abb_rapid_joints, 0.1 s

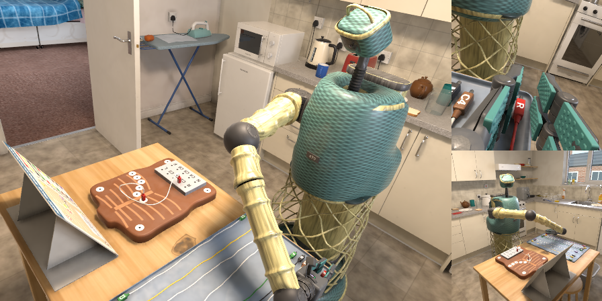R joints 96 -14 54 69 -2 -98 54, 489 303 48, -96 -8 -27, -9 100 0, 20. Torso joints 513. Base. Camera 1241 535 846, -61 -60 -51, -75 65 12
MoveAbsJ [96.4,-14.0,53.7,69.0,-2.1,-98.3,53.5], vmax, fine, tool0;
g_MoveTo 20.5;
Set_torso [512.9];
Set_base [0.0,0.0,0.0];

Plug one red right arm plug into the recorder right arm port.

MoveAbsJ [96.3,-13.8,53.5,69.4,-2.3,-97.3,53.2], vmax, fine, tool0;
